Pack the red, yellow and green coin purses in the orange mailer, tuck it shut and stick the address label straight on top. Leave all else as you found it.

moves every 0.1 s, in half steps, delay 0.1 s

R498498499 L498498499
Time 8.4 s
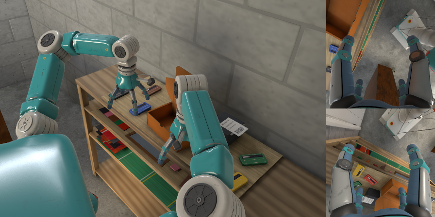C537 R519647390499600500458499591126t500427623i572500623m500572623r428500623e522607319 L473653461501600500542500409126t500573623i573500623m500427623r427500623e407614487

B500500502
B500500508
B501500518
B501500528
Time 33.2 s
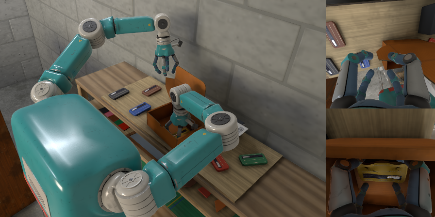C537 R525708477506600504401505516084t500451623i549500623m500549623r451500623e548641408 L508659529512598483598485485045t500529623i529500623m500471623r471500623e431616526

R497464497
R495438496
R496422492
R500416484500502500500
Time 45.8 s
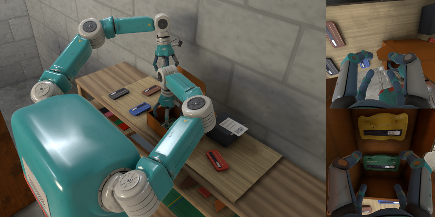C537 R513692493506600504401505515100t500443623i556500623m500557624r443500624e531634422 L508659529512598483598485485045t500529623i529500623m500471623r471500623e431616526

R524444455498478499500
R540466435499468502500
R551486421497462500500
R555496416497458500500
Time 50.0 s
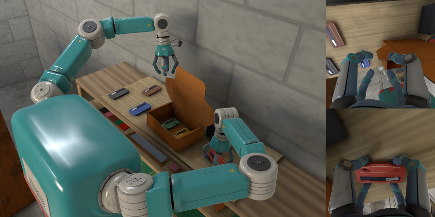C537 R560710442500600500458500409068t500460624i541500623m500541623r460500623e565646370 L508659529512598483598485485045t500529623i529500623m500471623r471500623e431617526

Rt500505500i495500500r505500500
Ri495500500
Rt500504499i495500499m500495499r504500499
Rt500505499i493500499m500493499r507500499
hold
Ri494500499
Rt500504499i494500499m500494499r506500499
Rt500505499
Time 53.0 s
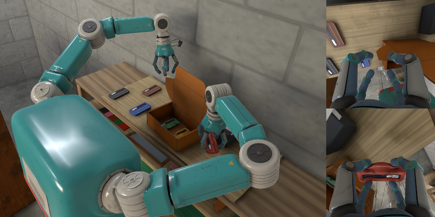C537 R546682444502600502425503434057t500465623i536500623m500536623r464500623e562632372 L508659529512598483598486485045t500529623i529500623m500471623r471500623e431616526

R441486570503552500500
R443492577503550500500e468480584
R444494578503548500500
R443496580504548501500
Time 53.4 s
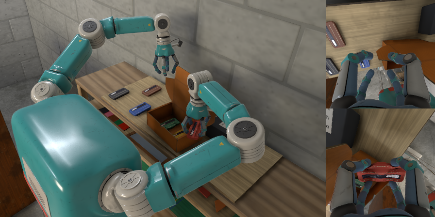C537 R535681458503600503408504462057t500465623i536500623m500536623r464500623e557629386 L508659529512598483598485485045t500529623i529500623m500471623r471500623e431616526

R444498578504548501500
R446494577503546500500
R445494574503546500500
R451496563503540500500
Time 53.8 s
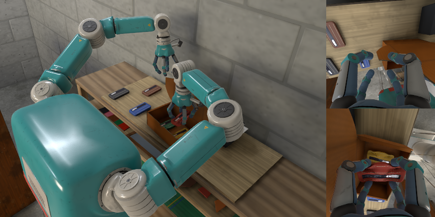C537 R522681478505600503400505501057t500465623i536500623m500536623r464500623e544627408 L508659529512598483598485485045t500529623i529500623m500471623r471500623e431616526

R465496546503528500500
R480496528503516500500
hold
hold
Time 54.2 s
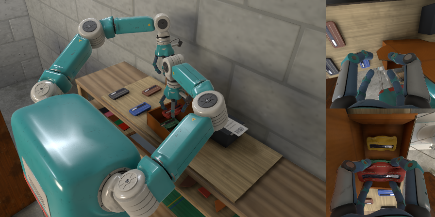C537 R517680485506600504401505516057t500465623i536500623m500536623r464500623e537627414 L508659529512598483598485485045t500529623i529500623m500471623r471500623e431616526

hold
hold
R501512498
R504530495
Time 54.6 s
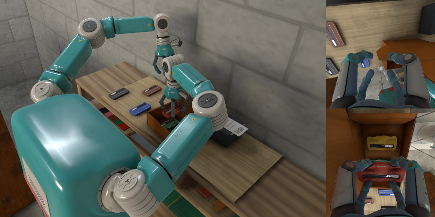C537 R518682485506600504401505515057t500465623i536500623m500536623r464500623e538627414 L508659529512598483598485485045t500529623i529500623m500471623r471500623e431616526

R505552497500502500500
R507564498
R503568500
R503564500
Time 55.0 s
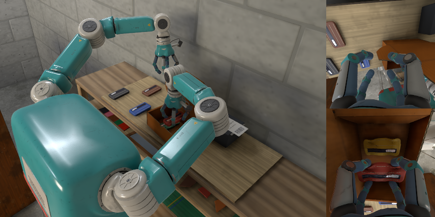C537 R519695485506600504401505516057t500465623i536500623m500536623r464500623e540634414 L508659529512598483598485485045t500529623i529500623m500471623r471500623e431616526

R502550501
R502536501
R500524500
R500514500
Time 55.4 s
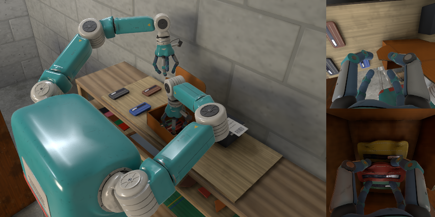C537 R520704485506600504401505516057t500465623i536500623m500536623r464500623e541639415 L508659529512598483598485485045t500529623i529500623m500471623r471500623e431616526

hold
hold
hold
Rt500499500i500500499m500501500r500500499
Rt500493500i506500500m500506500r494500500
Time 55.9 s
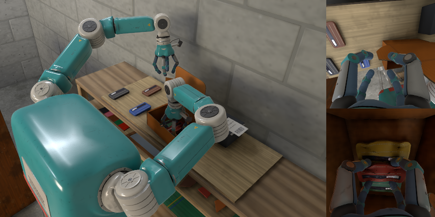C537 R520705485506600504401505516057t500465623i536500623m500536623r464500623e541640415 L508659529512598483598485485045t500529623i529500623m500471623r471500623e431616526

Rt500487500i512500500m500512500r488500500
Rt500487500i513500500m500512500r487500500
Rt500491500
hold
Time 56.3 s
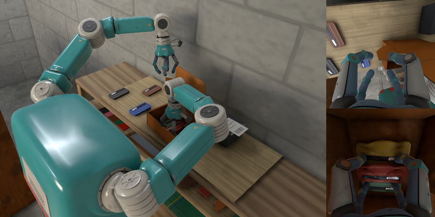C537 R520705485506600504401505516081t500452623i547500623m500547623r453500623e541640415 L508659529512598483598485485045t500529623i529500623m500471623r471500623e431616526

hold
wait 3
R497482497t500509500i491500500m500492500r508500500
R497464497t500513500i488500500m500488500r512500500
R495440496t500512500i488500500m500488500r512500500
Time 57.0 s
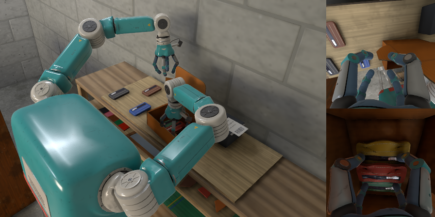C537 R520703485506600504401505516078t500455623i546500623m500546623r453500623e541638415 L508659529512598483598486485045t500529623i529500623m500471623r471500623e431616526

R495422493500496500500t500512500i488500500m500488500r512500500
R501414483500488500500t500505500i489500500m500489500r511500500
R510418469503478500500t500506500i495500500m500494500r505500500
R521428452503462500500i496500500m500496500r505500500
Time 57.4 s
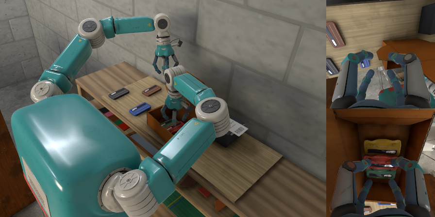C537 R520687483505600505401505510052t500467623i532500623m500532623r467500623e542629410 L508659529512598483598485485045t500529623i529500623m500471623r471500623e431616526

R531440440503448500500t500505499i495500499m500495499r505500499
R536448434504442501500t500501500i498500500m500498500r502500500
R538452431504440501500r501500500
R540454432504438501500m500501500
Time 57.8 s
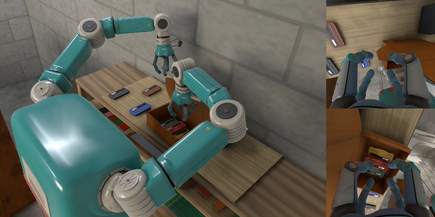C537 R526676471503600509403505477044t500471623i529500623m500528623r471500623e550625399 L508659529512598483598485485045t500529623i529500623m500471623r471500623e431616526

R540454435504436501500
R543458447506438499500
R549462462506438499500
R556466481507438498500
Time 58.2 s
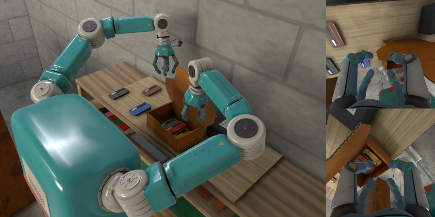C537 R536666457496599513427506432045t500470623i529500623m500529623r471500623e558626380 L508659529512598483598485485045t500529623i529500623m500471623r471500623e431616526

R561470501507440498500
R566474520508440496500
R566478530508442496500
R553484527508454496500
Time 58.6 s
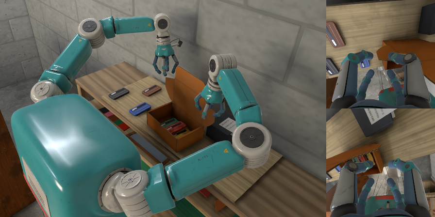C537 R548660458491598516460510409045t500470623i529500623m500529623r471500623e559628380 L508659529512598483598485485045t500529623i529500623m500471623r471500623e431616526

R533490519507470498500
R517492508504486498500
R504494501501496498500
hold
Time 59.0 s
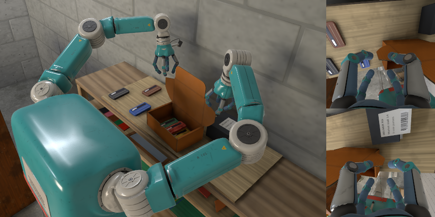C537 R557658462488598517483515403045t500470623i529500623m500529623r471500623e558629384 L508659529512598483598485485045t500529623i529500623m500471623r471500623e431616526

hold
R496502502t500505500i496500500m500496500r504500500 L501500496t500495500i496500500m500504500r504500500
R493506505t500506500m500495500r505500500 L502504491i495500500m500505500r505500500
R489514507t500506500i495500500m500495500r505500500 L504510485t500495500i495500500m500505500r505500500
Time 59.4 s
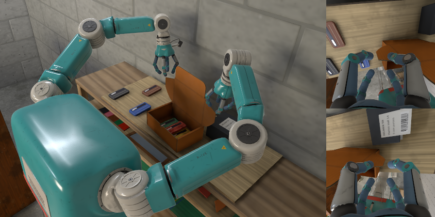C537 R556659463488598517483515403039t500474623i527500623m500527623r473500623e558630385 L509660528512598483598485485039t500526623i527500623m500473623r473500623e431616526

R485518509t500506500i495500500m500495500r505500500 L507516482t500495500i495500500m500505500r505500500
R485522509t500506500i495500500m500495500r505500500 L507520482t500495500i495500500m500505500r505500500
R488524508t500506500i495500500m500495500r505500500 L505522484t500495500i495500500m500505500r505500500
R491522508t500506500i495500500m500495500r505500500 L506520487t500495500i495500500m500505500r505500500
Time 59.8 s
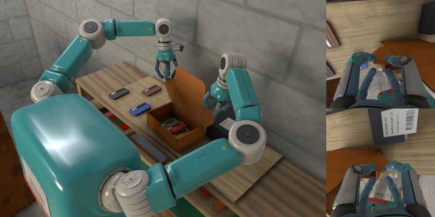C537 R553664465488598517483515403026t500482623i521500623m500521623r479500623e558632386 L510664525512598483598486485028t500520623i521500623m500479623r479500623e432617526

R492520507t500506500i495500500m500495500r505500500 L506520489t500495500i495500500m500505500r505500500
R493516505t500506500i495500500m500495500r505500500 L503516493t500495500i495500500m500505500r505500500
R495510503t500506500i495500500m500495500r505500500 L501508496t500495500i495500500m500505500r505500500
Rt500506500i495500500m500495500r505500500 L500502497t500495500i495500500m500505500r505500500
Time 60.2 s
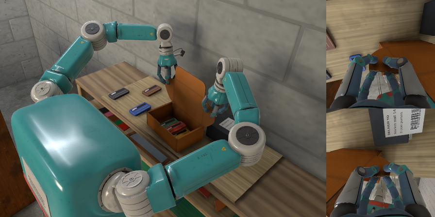C537 R553668466488598517483515403015t500488624i517500623m500516623r484500623e558634387 L511668523512598483598486485017t500514623i516500623m500484623r484500623e433619527

Rt500501500i495500500m500494500r505500500 Lt500495500i495500500m500505500r505500500
Ri495500500m500494500r506500500 Lt500494500i494500500m500506500r506500500
Ri495500500m500494500r506500500 Lt500494500i494500500m500506500r506500500
R498498499i494500499m500493499r506500499 Lt500499499i494500499r502500499
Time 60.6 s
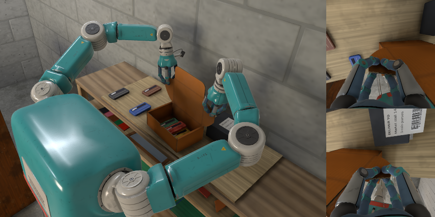C537 R552668466488598517483515403008t500490624i511500624m500511624r490500624e558634387 L512668523512598483598485485006t500508624i510500624m500489624r489500624e433619527

Ri494500499m500499499r502500499 Lt500500499i494500499m500501499
Rt500506497i494500497m500493496r507500496 L497498497501498498500t500494497i495500497m500507496r507500496
R493500497501508498500t500510495i488500493m500487492r513500492 L494498495503492497500t500489495i489500494m500513493r514500494
R485500493505518497500t500512493i484500489m500481489r518500489 L490498490502482494500t500486493i484500490m500519490r519500490
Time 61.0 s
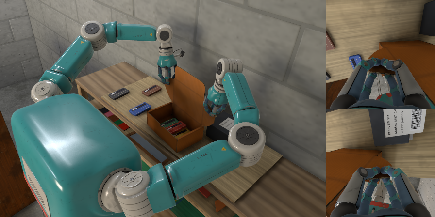C537 R552669466489598518481515403004t500491623i508500623m500509623r491500623e559634386 L511669523513598484598485488004t500507624i508500624m500490624r490500623e432618527

R479500488509530495500m500482489 L483500483503470490500t500486492i483500489m500519489
R473502486512540492500 L478502477503460487500m500517490e449472505
R469504485512544492500 L477504474504456485500
R467506486513546493500m500484490 L477504474505454484500
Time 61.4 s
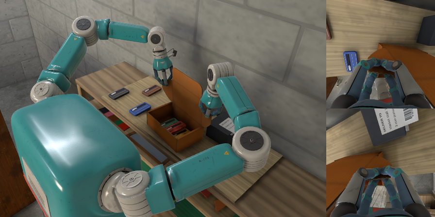C537 R547669463501596527457524413002t500492622i508500623m500508623r492500623e560632380 L507669519525596492596476514002t500507623i508500623m500492623r491500623e422613528

R469506488513548493500 L479504472504452485500
R470506489513548493500e496480492 L481504472503452487500
R473504496511548496500e493480502 L487504474499454489500
R476502498509548502500e491486514 L492502475496452492500
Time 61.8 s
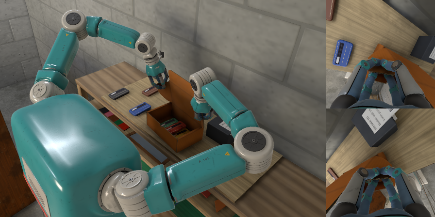C537 R542671461517593532431535436002t500492622i508500622m500508623r492500623e560628377 L504670515536593505583466545002t500507624i508500623m500491623r491500623e415607527

R477502502508548506500e492492519 L498502477495450493500
R479502506509548508500e491490521 L500500477492452494500
R479502506509550508500 L500500477492452494500
R481500508508548506500 L502500478492452494500
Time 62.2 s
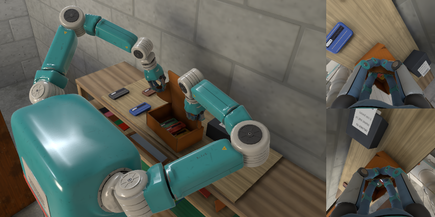C537 R538671462524592531412534467002t500492622i508500622m500508623r492500623e558626381 L503671511537592513559466573002t500507624i507500623m500491623r491500623e416602523

R482500509508548506500 L505500478492452494500
R482500509508550506500 L505500478492452494500
R483500512508550506500 L506498479491450495500
R484500513508548506500 L508498481491452495500e529480467
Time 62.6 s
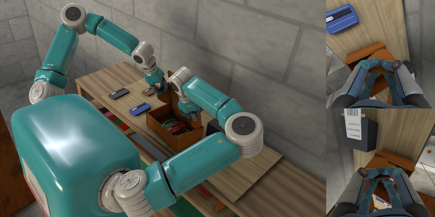C537 R535672464530591527405532499002t500492622i508500622m500508623r492500623e556625386 L504671507535591520531468590002t500507624i507500623m500492623r491500623e419599519

R486502511509544508500 L508500481492456494500
R484504507511540506500 L505504478493460492500
R482512501511528499500 L496510479499472489500
R479518491512514492500 L487516481506486487500i483501489r516501490
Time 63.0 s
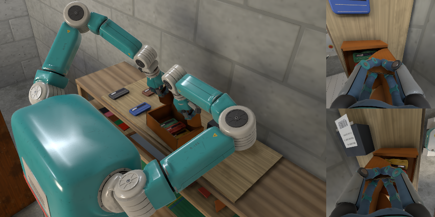C537 R532672466535591524409527531002t500492622i508500622m500508623r492500623e553624392 L505672504533591525500473596002t500507624i507500623m500491623r492500623e424595513

R480522484510498488500 L480522484509502486500i483501489r516501490
R482526481510484485500 L477526487511514486500i483501490r516501491
R486528479509478482500 L476528491516522487500i483501489r516501491
R489526478509476479500 L478528492517526485500i483502489r516502491e491510518
